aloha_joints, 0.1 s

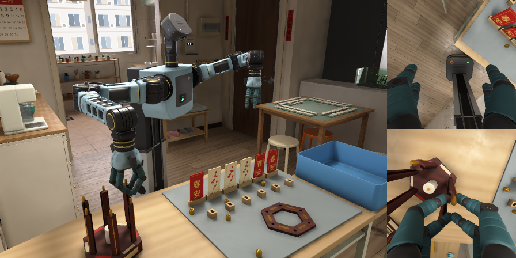R joints 84 123 -87 97 -87 88 93, 211 -640 181, 0 1 -100, 48 88 1, 7, tips 18 -11 130, 19 12 130, -19 5 128, -19 -5 128. L joints 108 41 -91 107 -74 97 -23, 430 129 291, 0 0 -100, 0 -100 0, 112, tips 19 66 131, 19 -66 131, -19 -66 131, -19 66 131. Torso joints 761. Base. Camera 677 -1262 620, -36 88 -32, 93 37 -1
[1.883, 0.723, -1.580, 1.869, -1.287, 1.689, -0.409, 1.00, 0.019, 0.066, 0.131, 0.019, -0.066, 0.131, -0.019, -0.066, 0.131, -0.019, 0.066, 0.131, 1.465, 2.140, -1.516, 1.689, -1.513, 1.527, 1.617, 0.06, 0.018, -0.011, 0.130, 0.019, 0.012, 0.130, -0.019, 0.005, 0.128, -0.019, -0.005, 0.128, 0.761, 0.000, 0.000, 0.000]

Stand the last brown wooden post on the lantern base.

[1.883, 0.723, -1.580, 1.868, -1.287, 1.689, -0.408, 1.00, 0.019, 0.066, 0.131, 0.019, -0.066, 0.131, -0.019, -0.066, 0.131, -0.019, 0.066, 0.131, 1.463, 2.140, -1.534, 1.688, -1.514, 1.509, 1.615, 0.00, 0.018, 0.007, 0.121, 0.019, -0.018, 0.112, -0.019, -0.015, 0.116, -0.019, 0.016, 0.115, 0.761, 0.000, 0.000, 0.000]
